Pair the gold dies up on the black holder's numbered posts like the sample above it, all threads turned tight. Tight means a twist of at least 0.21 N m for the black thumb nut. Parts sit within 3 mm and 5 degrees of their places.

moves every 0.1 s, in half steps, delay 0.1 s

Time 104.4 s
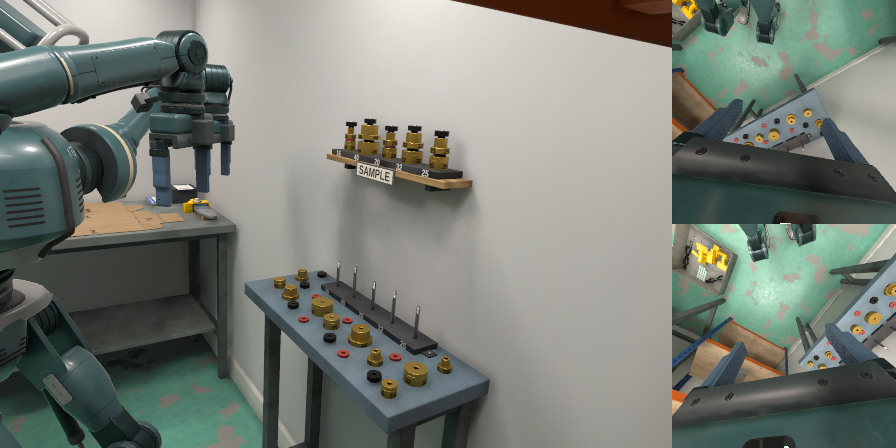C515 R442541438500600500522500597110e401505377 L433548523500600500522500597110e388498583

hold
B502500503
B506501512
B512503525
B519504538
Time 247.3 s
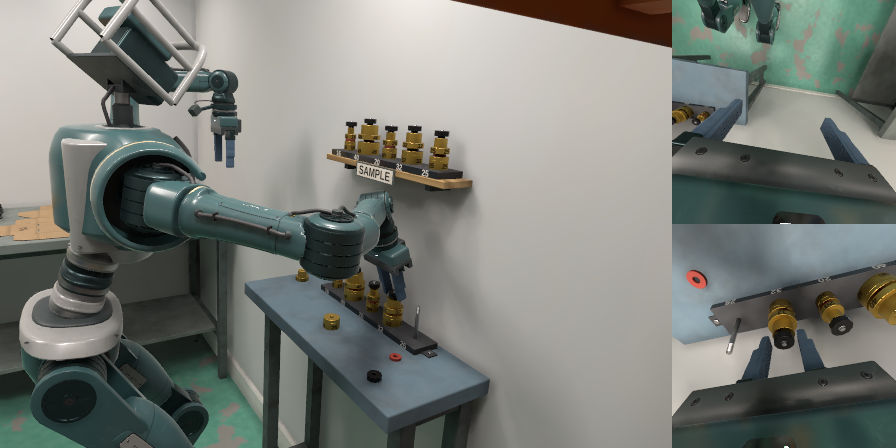C515 R539602495529594518447499585036e501549413 L426548583500600500454500589110e353497600

R497500499
R475496490
R447492479500500500515
R423506482
R409526493
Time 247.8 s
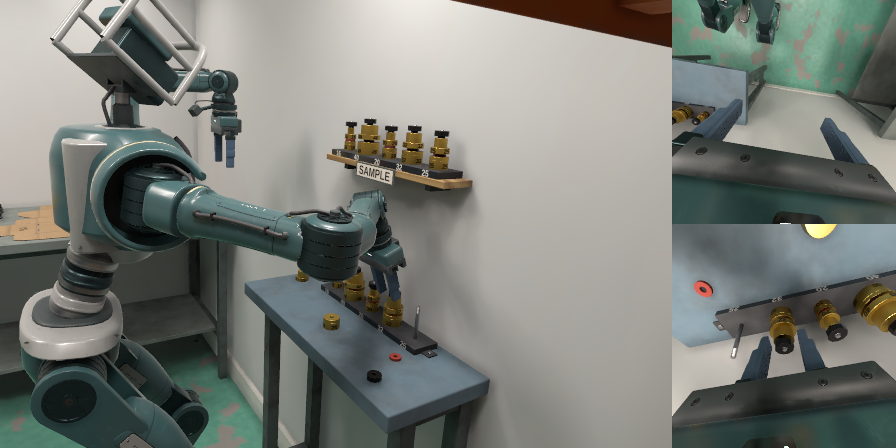C515 R533601493529594518447499585042e500549409 L426548583500600500454500589110e353497600

R404542505
R407548510500502500500
R419544513
R435536509
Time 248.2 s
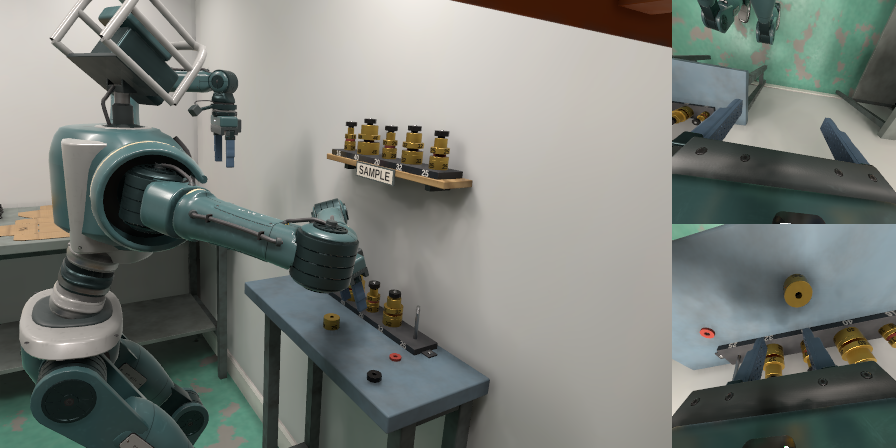C515 R512610493529594518448500585051e499554408 L426548583500600500454500589110e353497600

R461522505
R485508502
hold
hold
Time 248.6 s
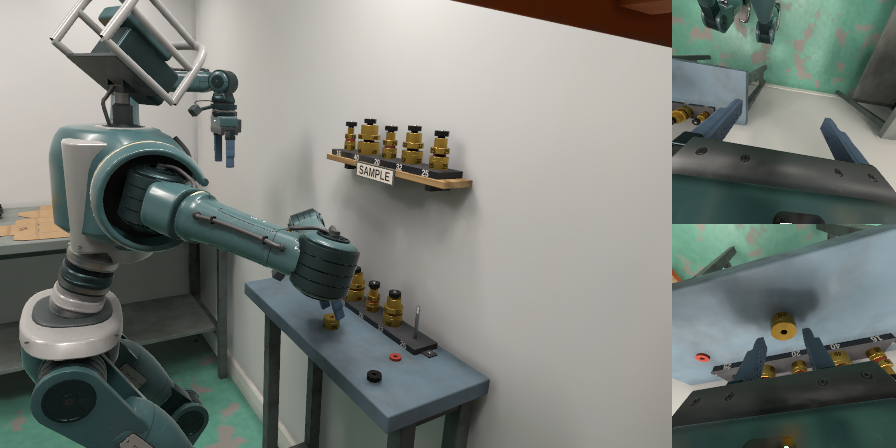C515 R505614494530594518448500585051e499556409 L426548583500600500454500589110e353497600

R501512502
R499524503
R498526501498498501500
R500520500500498500460
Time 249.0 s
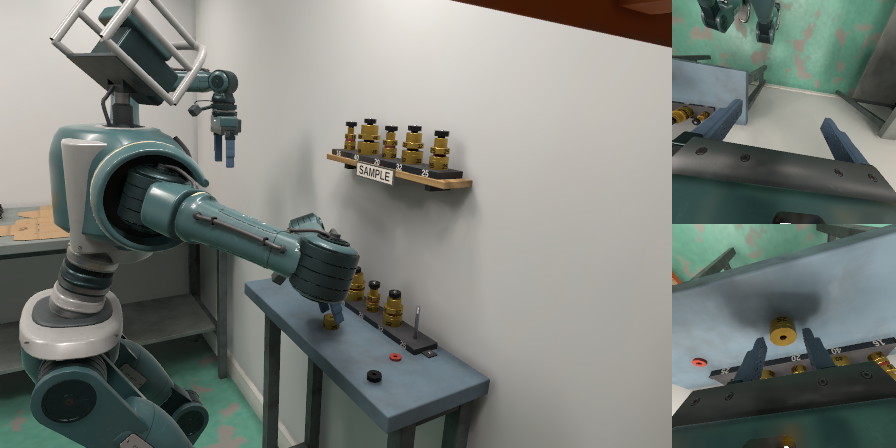C515 R505617495529594518448500585051e499557410 L426548583500600500454500589110e353497600

R500514500500500500460
R500508500500502500460
R501502502500502500464
hold
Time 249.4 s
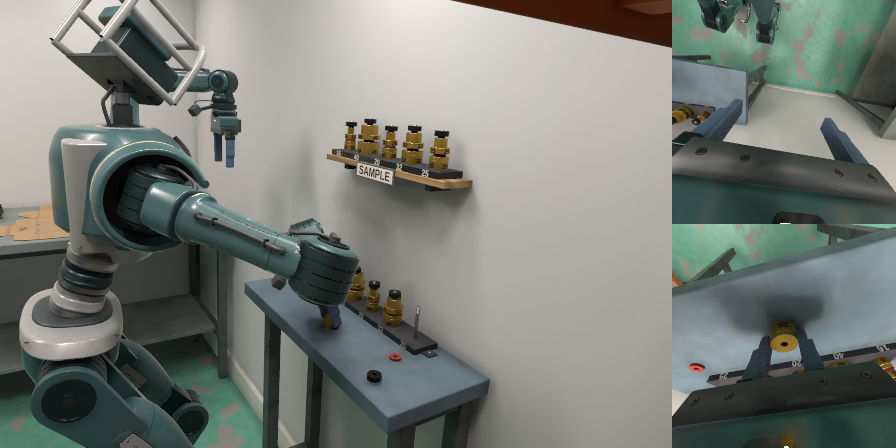C515 R505619495529594518448500586036e499558410 L426548583500600500454500589110e353497600

hold
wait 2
R508472498
R521444492
R545434482
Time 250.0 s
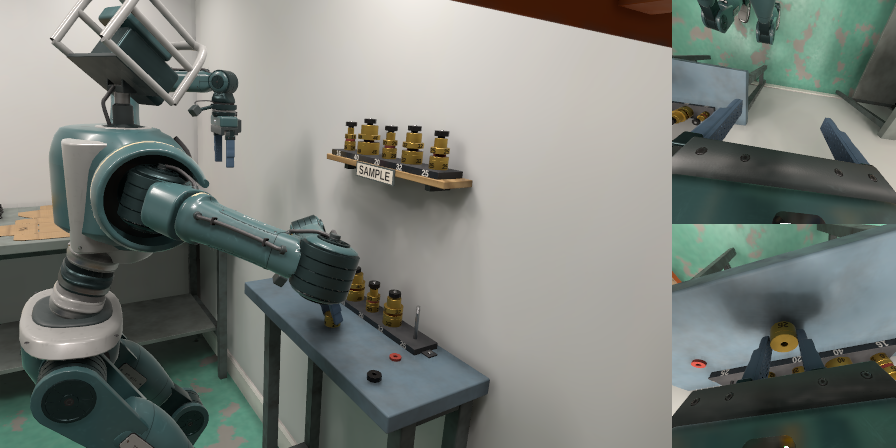C515 R507613494529594518448499586035e499556409 L426548583500600500454500589110e353497600

R565440472
R579446468
R585450466
R585452466
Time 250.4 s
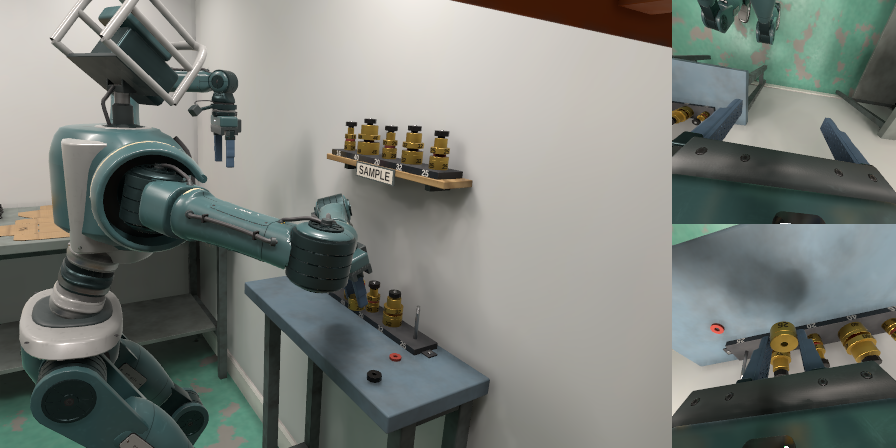C515 R520603489529594518448499586035e497551404 L426548583500600500454500589110e353497600

R585454466
R588464467
R589478469
R579496475e505492509
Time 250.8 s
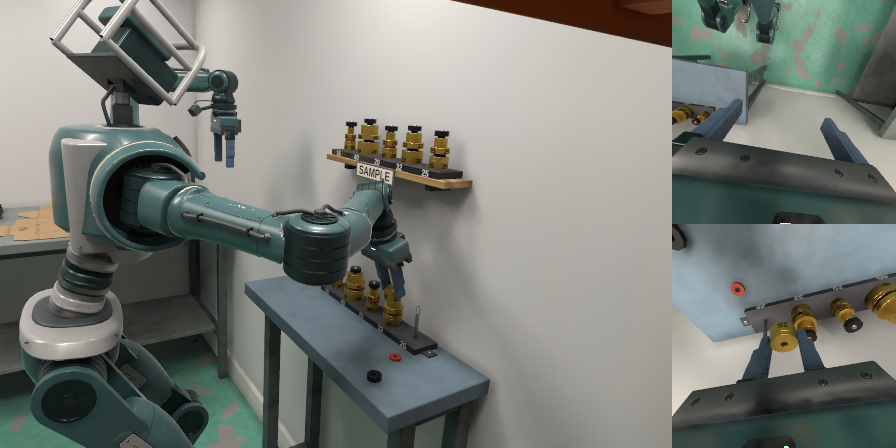C515 R538595482529594518448499585035e496547401 L426548583500600500454500589110e353497600

R561508484
R534510491
hold
R500500500
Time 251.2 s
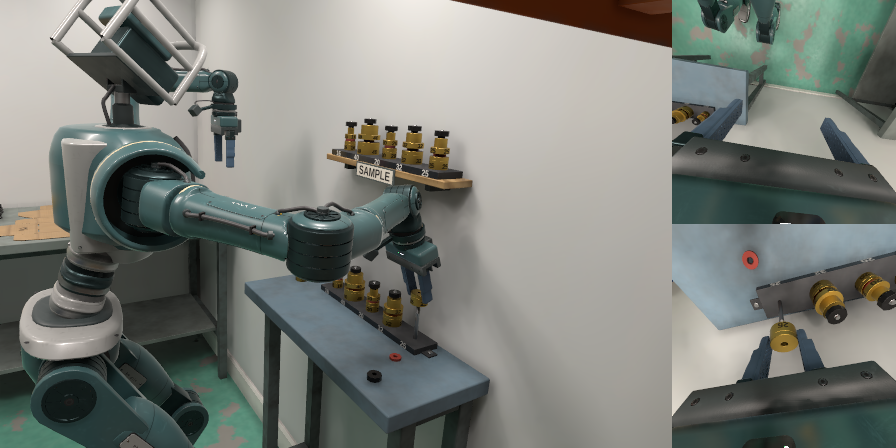C515 R549596479529594518448499586035e497546403 L426548583500600500454500589110e353497600

hold
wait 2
R500512500
R499524498500502500500
R499534498
